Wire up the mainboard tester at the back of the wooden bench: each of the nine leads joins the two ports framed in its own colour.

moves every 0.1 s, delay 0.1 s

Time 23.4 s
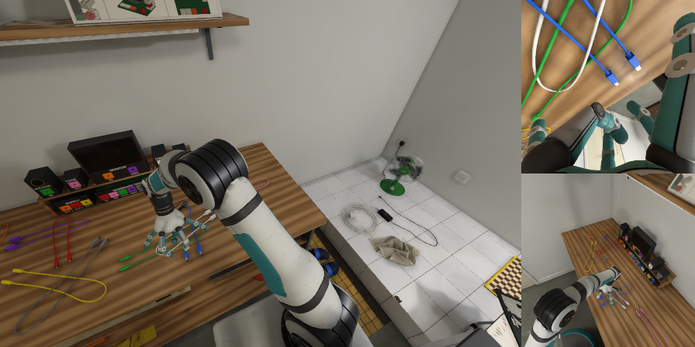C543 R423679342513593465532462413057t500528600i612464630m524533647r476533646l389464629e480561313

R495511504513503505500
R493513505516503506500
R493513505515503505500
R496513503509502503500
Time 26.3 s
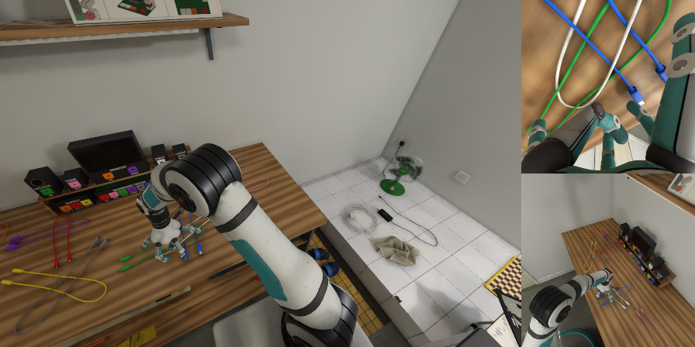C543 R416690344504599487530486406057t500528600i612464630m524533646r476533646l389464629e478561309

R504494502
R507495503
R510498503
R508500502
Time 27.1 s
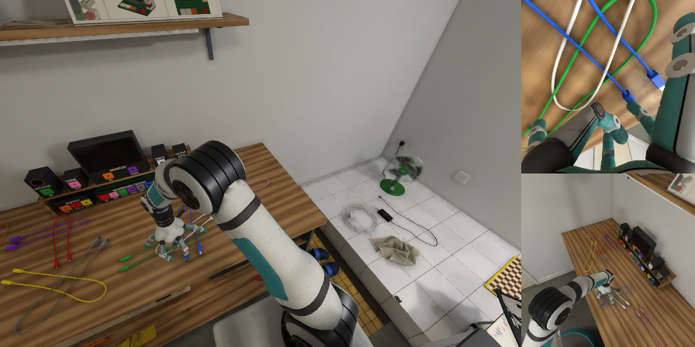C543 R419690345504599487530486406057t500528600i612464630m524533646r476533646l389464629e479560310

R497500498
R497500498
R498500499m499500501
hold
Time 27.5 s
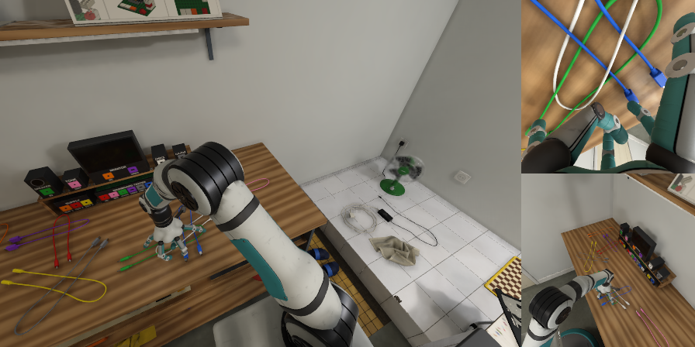C543 R418690345504599487530486406057t500528600i612464630m525533646r476533646l389464629e479560310

Rm498500501
R501500499m497500501
Rm497500500
hold
Rm499500499
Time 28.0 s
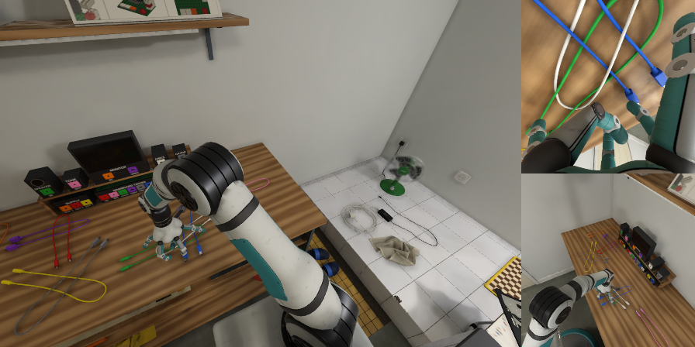C543 R417689345504599487530486406057t500528600i612464630m523533647r476533646l389464629e478560310

Rm501500499
Rm504500499
R500500499m505500500
R499500499m506500501
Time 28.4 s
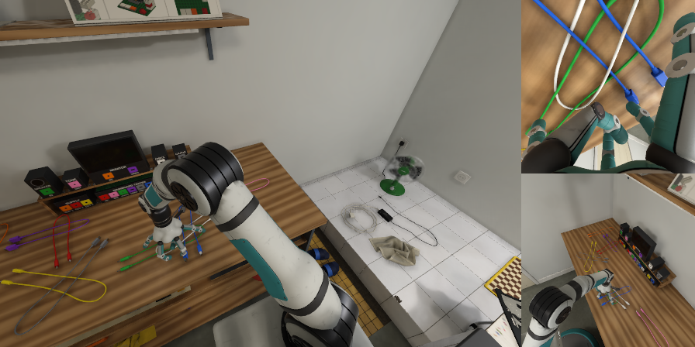C543 R417690345504599487530486406056t500528600i612464630m522533646r476533646l389464629e478560310

R498501499m504500502
Rm501500502
Rm497499503
Rm493499502
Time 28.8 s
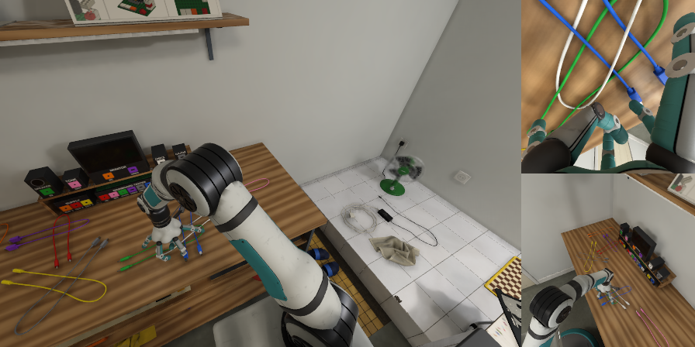C543 R416690345504599487530486406059t500528600i612464630m528533646r476533646l389464629e478561310

Rm490499501
Rm488499499
R499503498m491499498
R499501498m500499497
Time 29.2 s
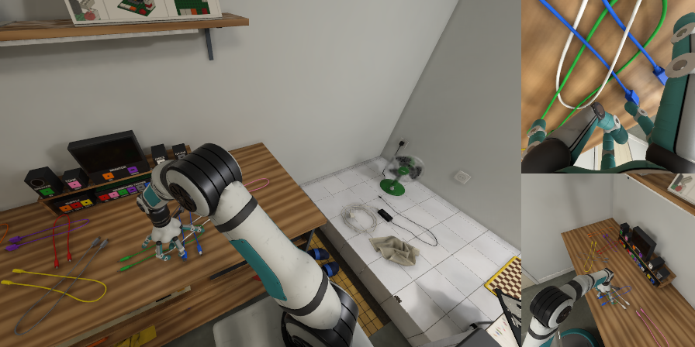C543 R416690345505599487530486406056t500528600i612464630m520533648r476533646l389464629e477561310

Rm506500498
R501499499m508501500
Rm507501501
hold
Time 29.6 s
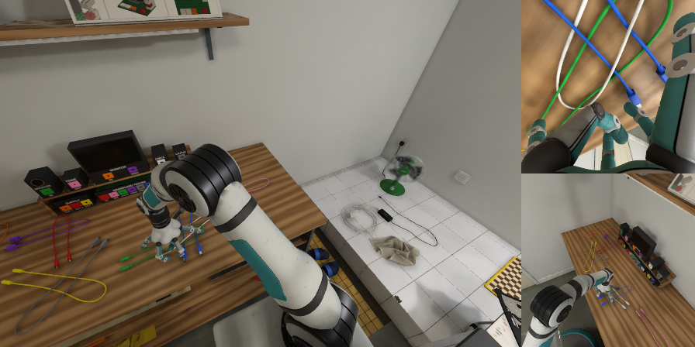C543 R416690344504599487530486406054t500528600i612464630m519532645r476533646l389464629e477561310

R501498500m503501501
R501495500m503502502
R502494500m501501501
R507496500
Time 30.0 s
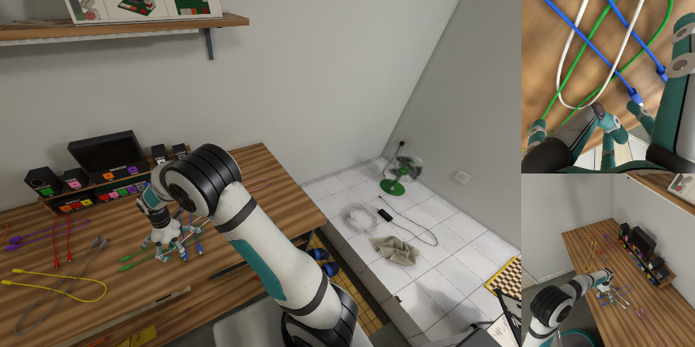C543 R416690344504599487530486406057t500528600i612464630m524533646r476533646l389464629e478561310

R510499501
R508501501
R501503500
R491504498m499499499
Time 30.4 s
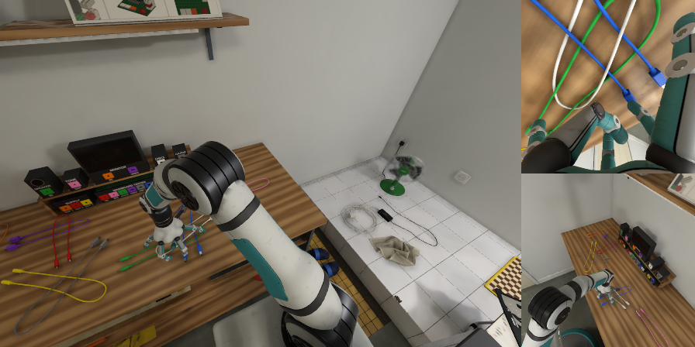C543 R418689345504599487530486406058t500528600i612464630m525534647r476533646l389464629e479560310

R486504496
R490498497m494497499
R498490498499501501500m493497500
R508481500493502499500m498499501
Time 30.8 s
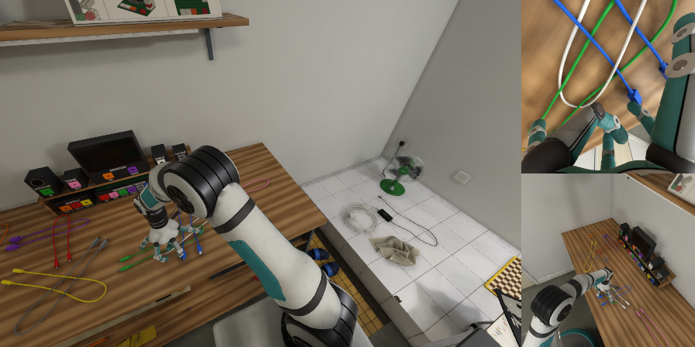C543 R414690344505599487530486406057t500528600i612464630m524533646r476533646l389464629e476562310

R515479499487503497500m501501501
R516480500484504496500m503501501
R513482500486504496500m503501500
R508489499492502498500
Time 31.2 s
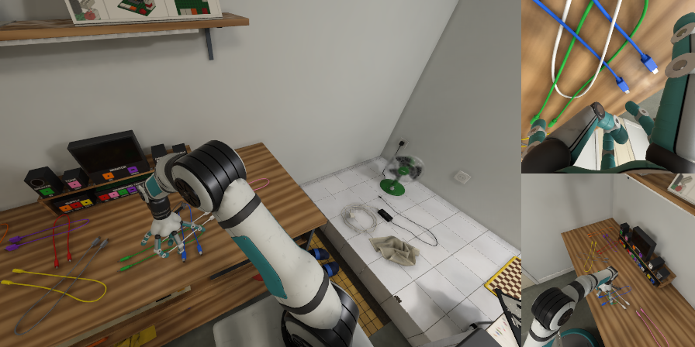C543 R419682343507595471525470408056t500528600i612464630m522532647r476533646l389464629e480561312

hold
hold
hold
Rm491488501r508488501
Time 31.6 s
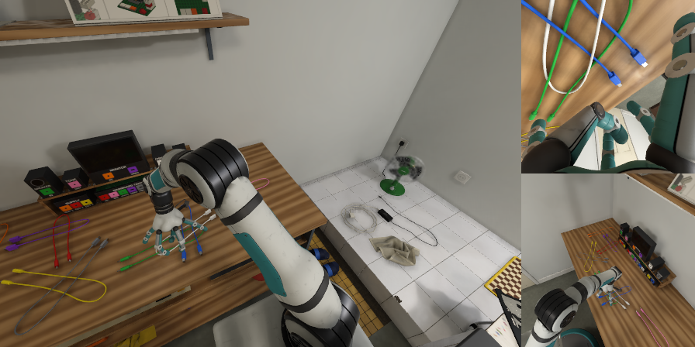C543 R420679343508593464523463410057t500528600i612464630m524533647r476533646l389464629e480561314

Rm493491503r507491503
Rm493491502r507491502
Rm491488499r508488499
Rm492488498r508488498
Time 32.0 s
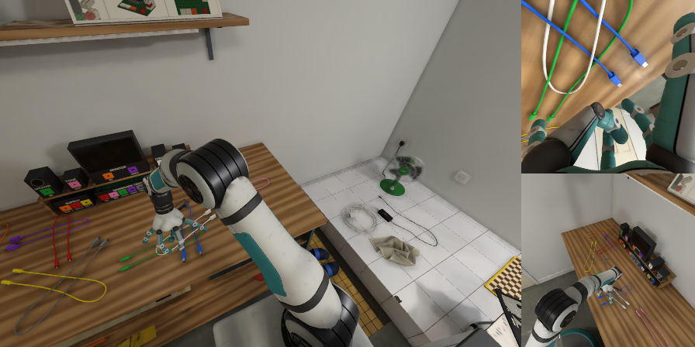C543 R420679343508593464523463410043t500528600i612464630m518525649r482525649l389464629e480561314

Rm494491498
hold
hold
hold
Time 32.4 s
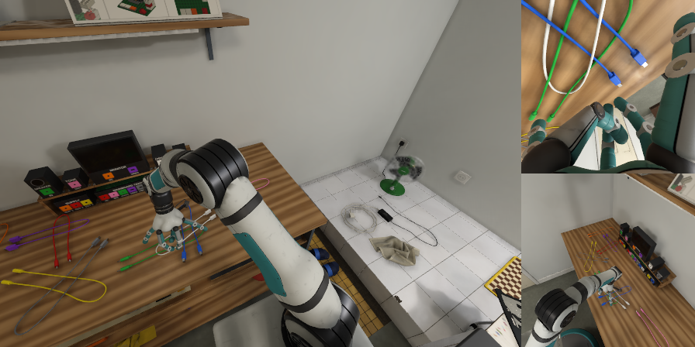C543 R420679343508593464523463410025t500528600i612464630m510514647r490513647l389464629e480561314

R509503497506501501500
R516508494512501503500
R519510492515501503500
R517511493515501503500
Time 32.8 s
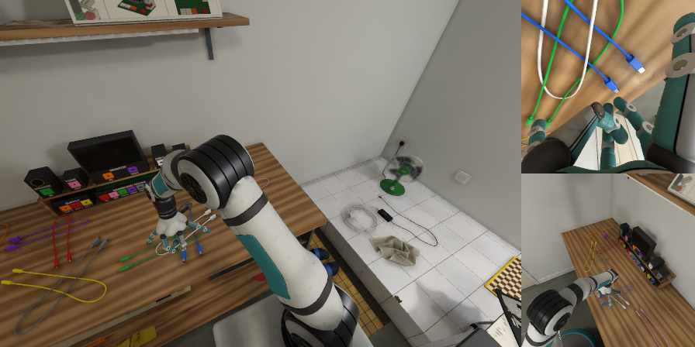C543 R425682342506597475522474406025t500528600i612464630m510514647r490513647l389464629e483557311

R511512496510500502500
R504513499
R501512500
R500508499
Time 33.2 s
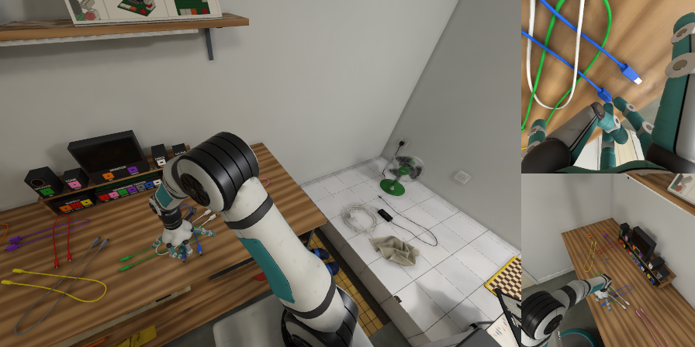C543 R428687341504599486522486404025t500528600i612464630m510514647r490513647l389464629e485554307

R497503498
R494501498
R491501498r497501501
R491501497r494502502
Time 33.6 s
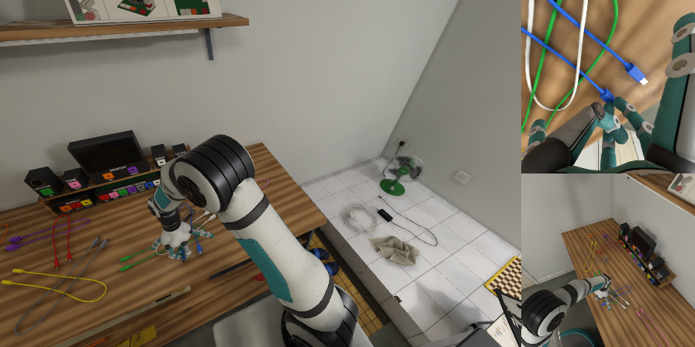C543 R425689341504599486522486404024t500528600i612464630m510514647r493512646l389464629e483555308

R491501497m498499499r492503502
R492500497m496499499r492504503
R495493498m496500498r498502501
R499487499499501500500m498500499r503500500
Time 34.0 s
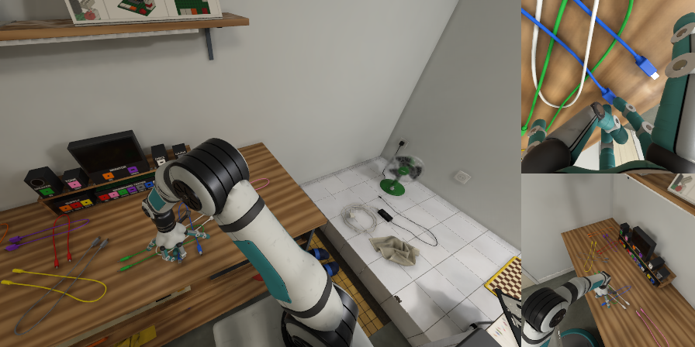C543 R422689339504599486522485404027t500528600i612464630m509513647r485515648l389464629e481557307

R501482502494501499500m501500500r505498499
R502482505487500497500
R502485506484499497500r503498499
R502490505485500497500
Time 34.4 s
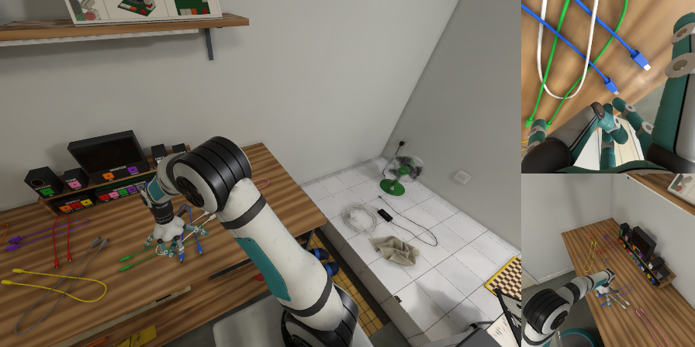C543 R422682341507596474521473406024t500528600i612464630m508513646r489514647l389464629e482557309

R502491503491500498500
R502493500496500499500
R502495499
hold
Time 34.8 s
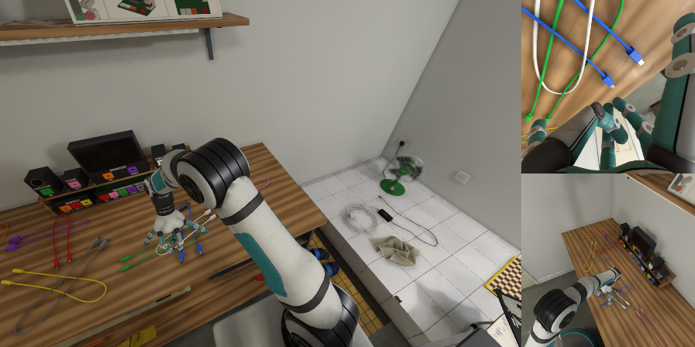C543 R422679341509592463521462410024t500528600i612464630m509513646r490513647l389464629e481560313

R501499500
hold
R502500499502500501500
R505504499507501502500
R508508497513503503500
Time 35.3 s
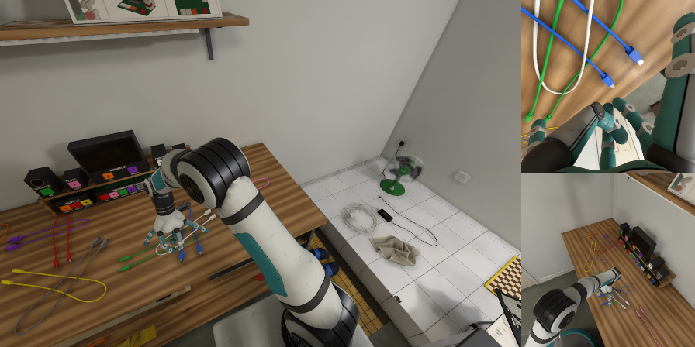C543 R422679341508593464521463410024t500528600i612464630m509513646r490513647l389464629e481560313

R510510496516504503500
R509511497516503504500
R506512499510502503500
R503513499
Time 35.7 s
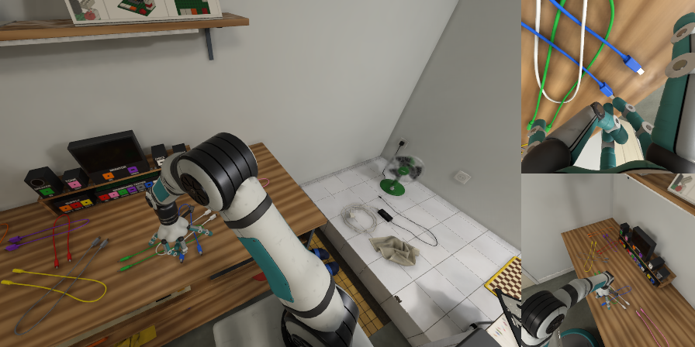C543 R425684341503599483518483403024t500528600i612464630m509513646r490513647l389464629e485554307

R501512499501500500500
R500508499
R498503499
R495502499r499501501
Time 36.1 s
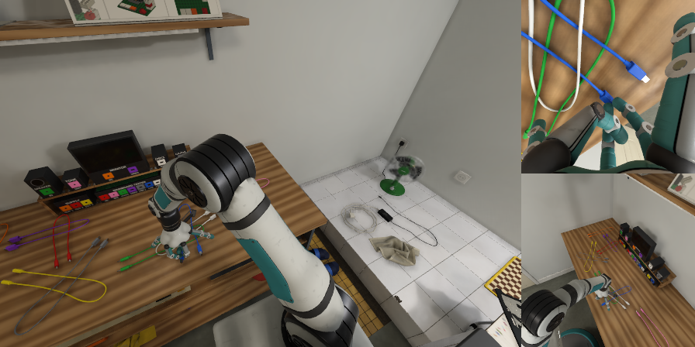C543 R425689341502599487517487402023t500528600i612464630m509513646r491513646l389464629e484555307

R493501498r497501501
R493501498r494502502
Rm499501501r491503503
R499501499r490504504
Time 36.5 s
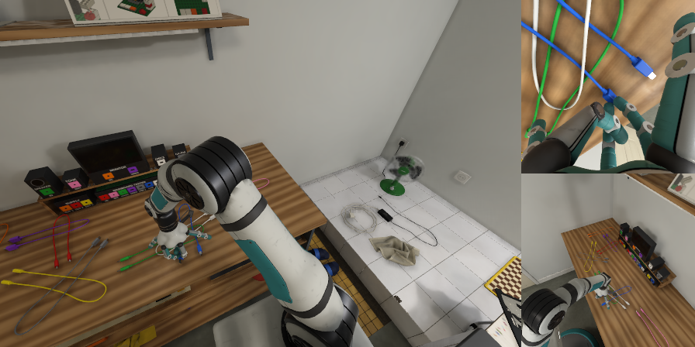C543 R423689340502599487517487402023t500528600i612464630m511513647r493512646l389464629e482556307

Rm498502501r494504503
Rm497501500r501502501
Rm498501499r506499499
Rm499499498r509497497
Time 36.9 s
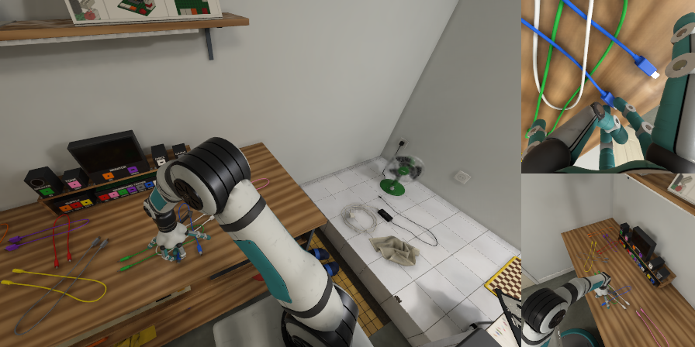C543 R422690340502599487517487402030t500528600i612464630m509514647r483516649l389464629e482556307

Rm500499497r513495494
Rm500498498
Rm500498499
Rm498499500
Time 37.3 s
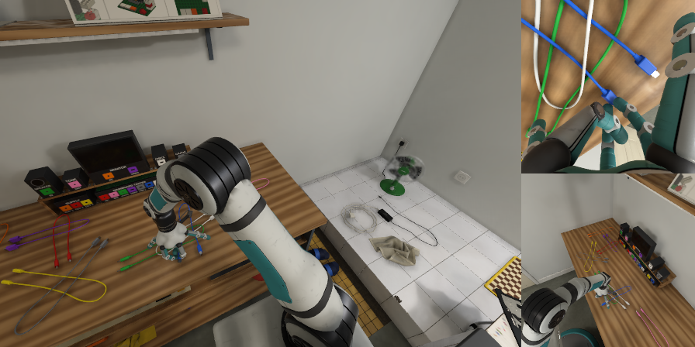C543 R422689340502599487517487402025t500528600i612464630m511513645r490514646l389464629e482556307

Rm495500501
Rm492500501
hold
R499501499500500500500m495502499
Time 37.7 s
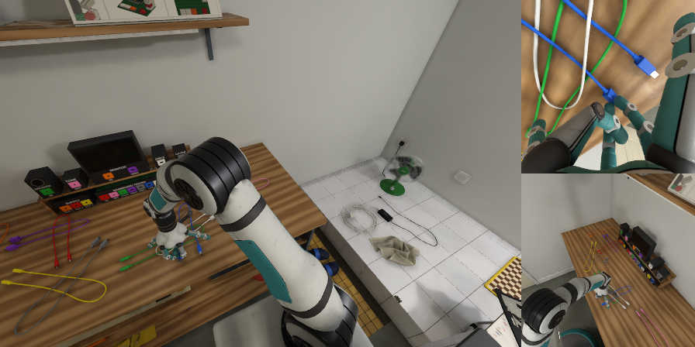C543 R422689340502599487517487402023t500528600i612464630m512512647r494512644l389464629e482556307

R496502499m494503497
R494502498m492504496
R494503498500500500500m490503495
R496502498m490502496
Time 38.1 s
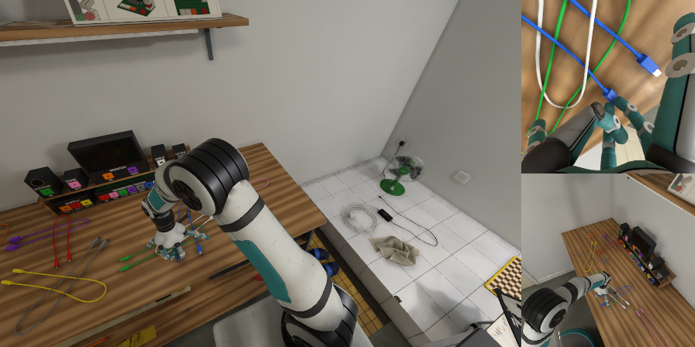C543 R420689340502599486517486402023t500528600i612464630m510514646r493511645l389464629e481557307

Rm496500500
Rm502498502
Rm504497503
hold
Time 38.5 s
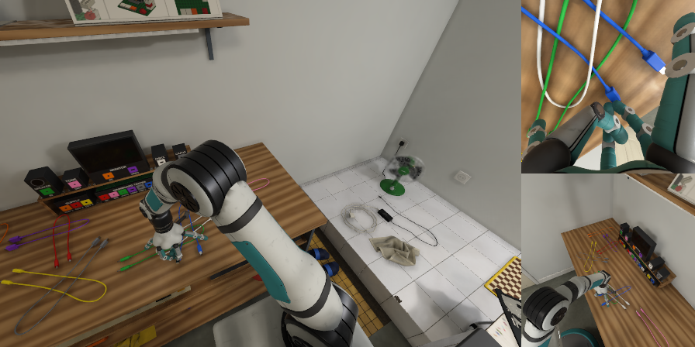C543 R419690340503599486517486402023t500528600i612464630m505516645r493511645l389464629e480558307

R501500500m505497502
Rm506496502
R501499500m507496502
Rm506498501
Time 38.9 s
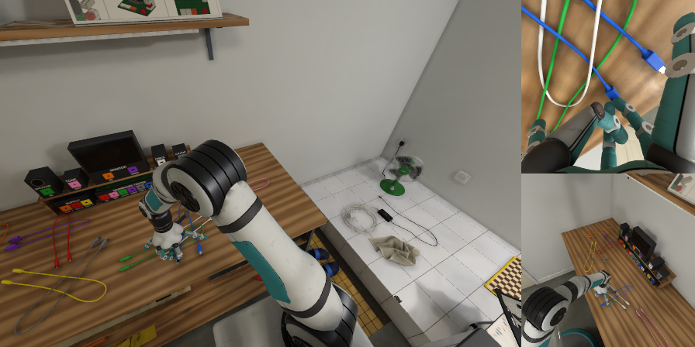C543 R419689340503599486517486402021t500528600i612464630m510512647r495511644l389464629e480558307

Rm503501500
Rm499505499
Rm495508498
Rm492510498
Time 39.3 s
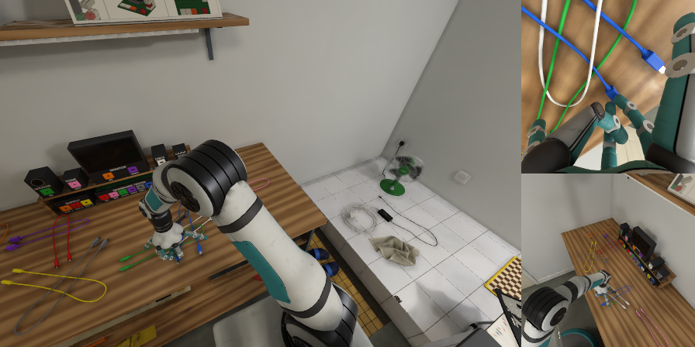C543 R419689340503599486517486402022t500528600i612464630m514510647r496511644l389464629e480558307

R501498499m495505500
R501496499m499498501
R501495499m502495501
R502494500m502494500
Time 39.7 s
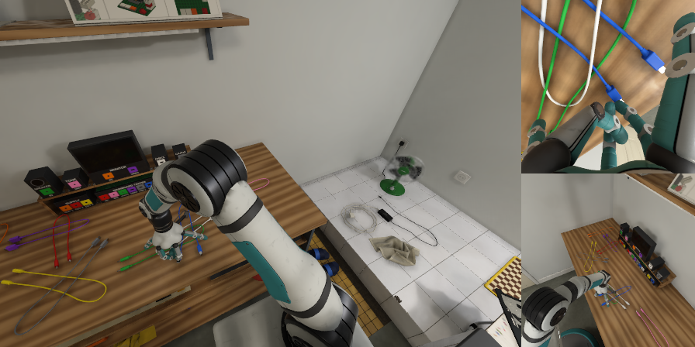C543 R419689339502599486517486402024t500528600i612464630m507519646r496511644l389464629e480557307

R502491500
R502490501497500500500
R502493504491500498500
R502497508486500497500
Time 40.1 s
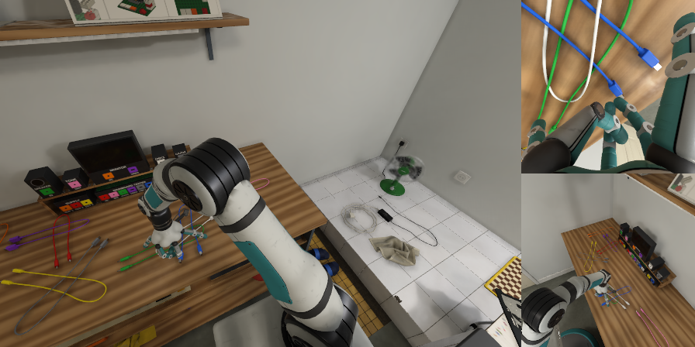C543 R419686340502599485517485403022t500528600i612464630m510514647r496511644l389464629e482556307

R502500509484500498500
R503499507486500499500
hold
R502499500498500500500
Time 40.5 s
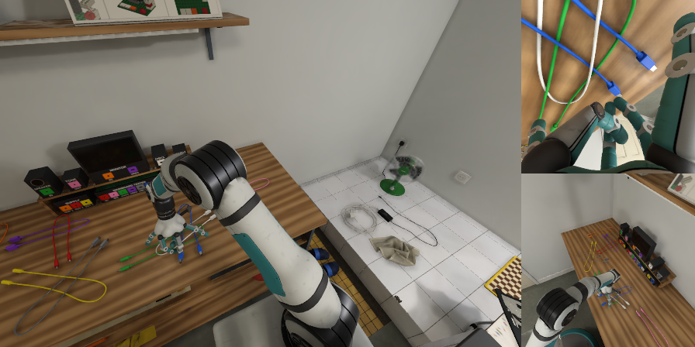C543 R420685342506593465516464408022t500528600i612464630m510513647r496511644l389464629e479563315

hold
hold
Rm506510500r489510503
hold
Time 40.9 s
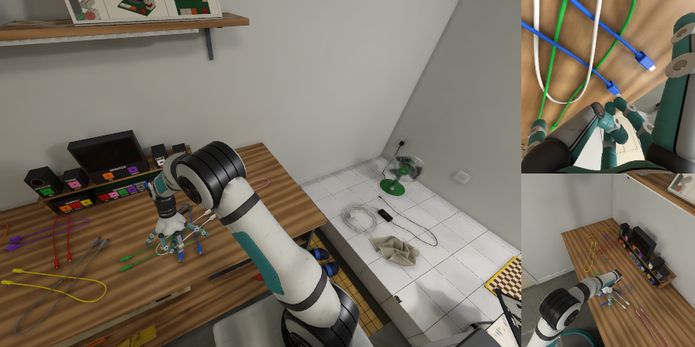C543 R420685342506593463516462409022t500528600i612464630m510513647r496511644l389464629e479564316

Rr489511503
Rm503504500
hold
hold
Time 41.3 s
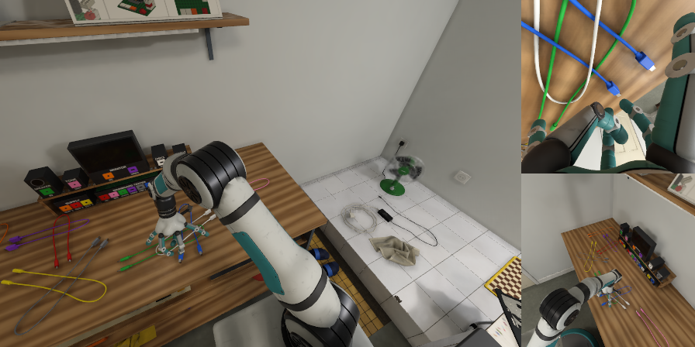C543 R420685342506593463516462409039t500528600i612464630m516523647r485522647l389464629e479564316

hold
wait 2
R502501500506501500500
R504503501512502501500
R505503500514503502500
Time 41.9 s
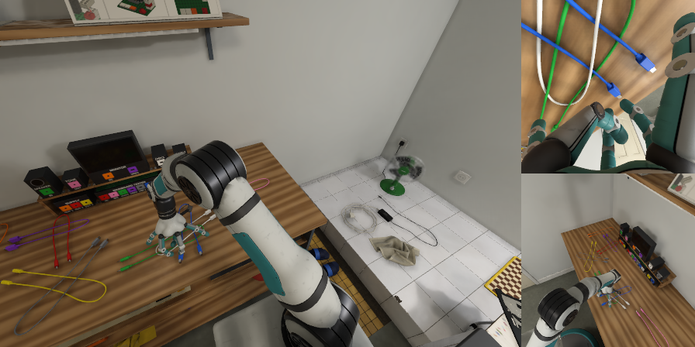C543 R420686343506594466516465407041t500528600i612464630m516523647r484523647l389464629e479563314

R505504500513503502500
R504507500508501501500
R502511500503500500500
R501510500
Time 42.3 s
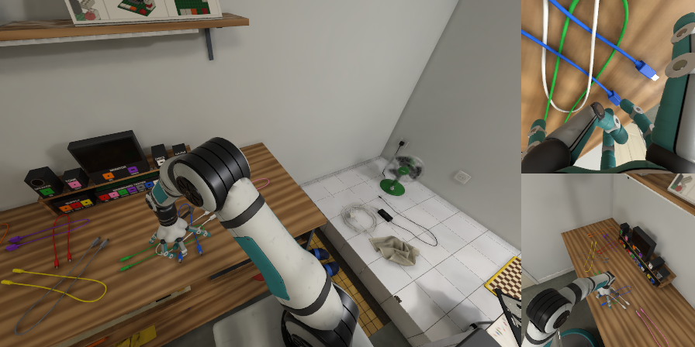C543 R422688344503598482513482402041t500528600i612464630m516523647r484523647l389464629e481558310

R501505500
R504501500499500500500
R506499500498500500500
R507498501496500500500
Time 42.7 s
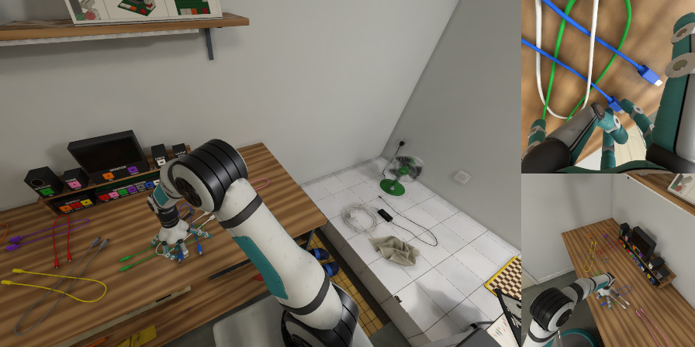C543 R422692344503598482513481403041t500528600i612464630m517523647r484523647l389464629e480560311

R507497501494500499500
R507497501493500499500
R506497501493500500500
R507498501493500500500
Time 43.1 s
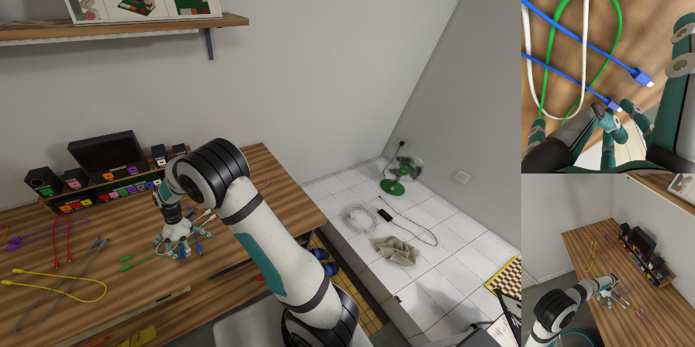C543 R425691344504596473513473405041t500528600i612464630m517523647r484523647l389464629e481561314

R507499501493500499500
R506500501494500499500
R507500501496500499500
R509501500497500499500
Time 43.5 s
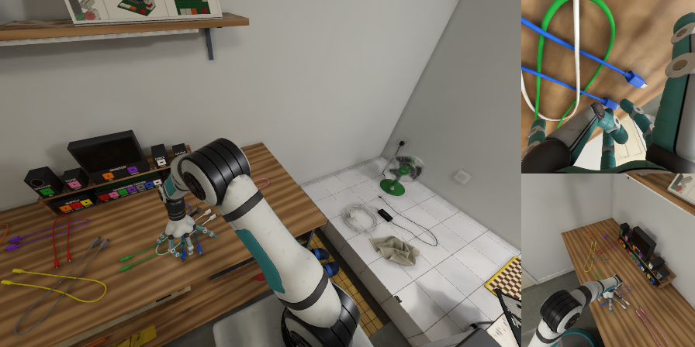C543 R427691344505593464512464407041t500528600i612464630m517523647r484523647l389464629e481563317

R509500500499500500500
R507500500
Rr500500499
Rr499500499
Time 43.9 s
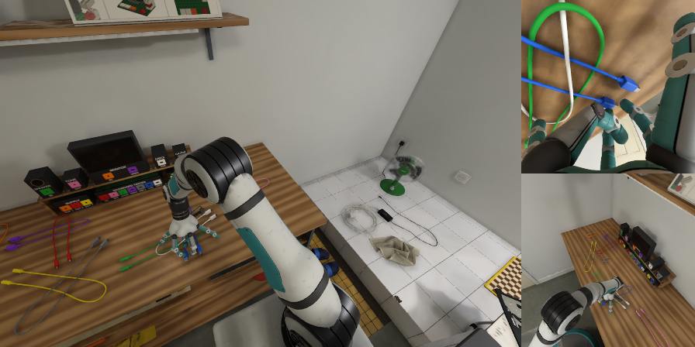C543 R430691345505593463512463408041t500528600i612464630m517523647r484523647l389464629e482563318

hold
R500499500500499500500r498500500
R499500501502494501500r498499500
R497500501504488501500r500500501
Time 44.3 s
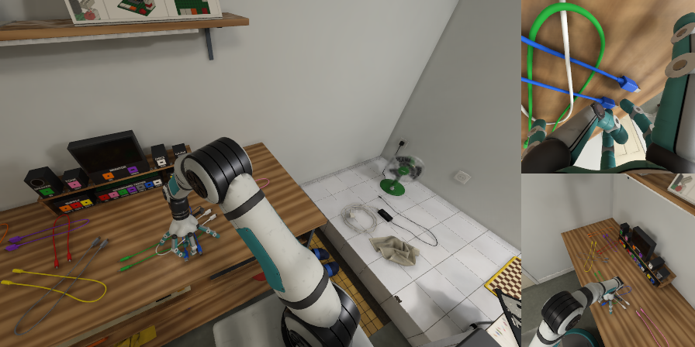C543 R430691345506593463513463408041t500528600i612464630m517523647r483523646l389464629e482563318

R496499501505485501500
R495500500504485501500r502499501
R495501500503491501500r502498501
R495503500r502497501
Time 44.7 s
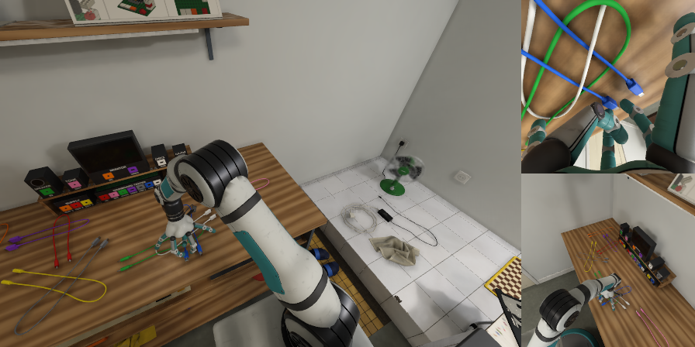C543 R427691346511595470533468411041t500528600i612464630m517523647r484524647l389464629e480563316

R496505500r501496500
R498507500r499494499
R499507499r498495499
Rr498499499
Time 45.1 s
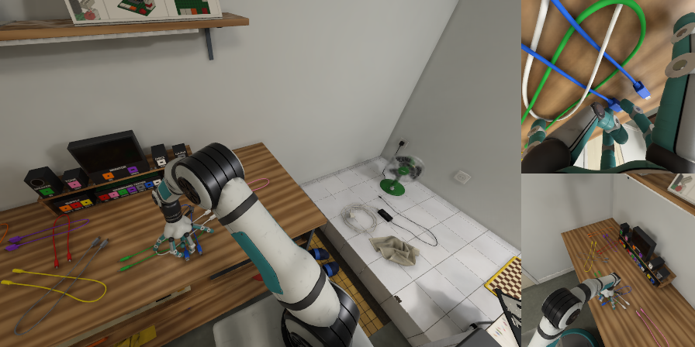C543 R426693346511595471533469411040t500528600i612464630m517523647r484522647l389464629e478565316

R501499499r499502500
Rr500503500
hold
hold
Rm493490501r507491501
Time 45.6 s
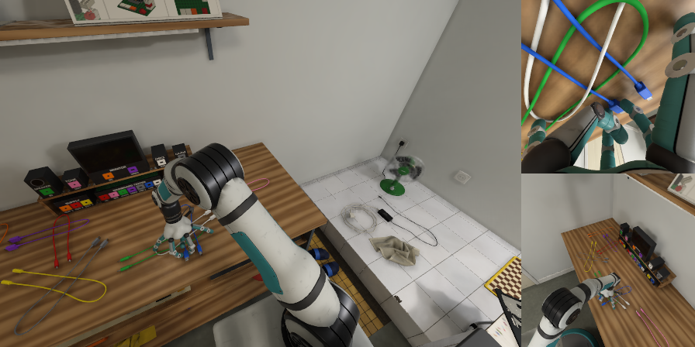C543 R425694346511595471533469411040t500528600i612464630m517523647r483522647l389464629e478565316

hold
Rr507491501
Rm492491500r508491500
Rm491491499r510491499
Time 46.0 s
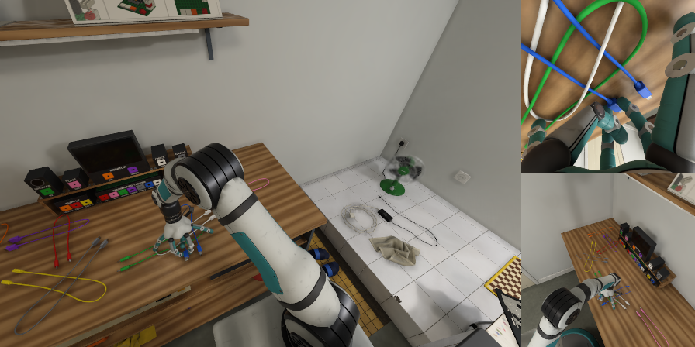C543 R425693346511595471533469411033t500528600i612464630m514518649r486517649l389464629e478565316

Rm487491497r513490496
Rm486491495
Rr513491494
Rr513492494
hold
